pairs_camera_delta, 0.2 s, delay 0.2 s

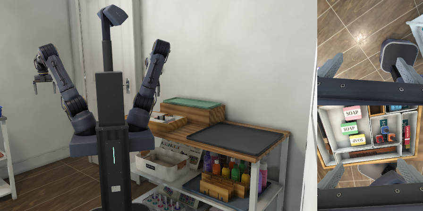R -48 -82 1895, 2 98 22, 75 12 -65, 110. L -782 -91 1839, 3 98 21, 98 -6 18, 110. Base. Camera 552, -2 -98 -21

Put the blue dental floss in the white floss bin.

done
